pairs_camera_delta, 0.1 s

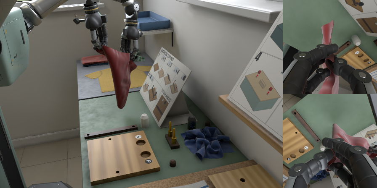R -182 -211 1125, 14 86 49, 23 -51 83, 0, tips 0 -3 144, 23 -4 144, 0 10 150, -23 -4 144. L -57 -186 1276, -6 98 18, 79 15 -59, 0, tips 0 5 145, 23 5 144, 0 -11 150, -23 3 145. Base. Camera 662, -6 -90 -43

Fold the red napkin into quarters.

R: position x=-27 y=+12 z=+1 rotation rx=-2.5 ry=-8.8 rz=-3.5 thumb thumb_x=+0 thumb_y=+8 thumb_z=-4 index index_x=+0 index_y=+0 index_z=+1 middle middle_x=+0 middle_y=-16 middle_z=-7 ring ring_x=+0 ring_y=-1 ring_z=+0 | L: position x=+8 y=-10 z=-24 rotation rx=+7.7 ry=+12.6 rz=+0.0 thumb thumb_x=+0 thumb_y=-11 thumb_z=-5 index index_x=+0 index_y=+0 index_z=+0 middle middle_x=+0 middle_y=+15 middle_z=-6 ring ring_x=+0 ring_y=+1 ring_z=+0 | base forward=+0 left=+0 turn_left=+0.0
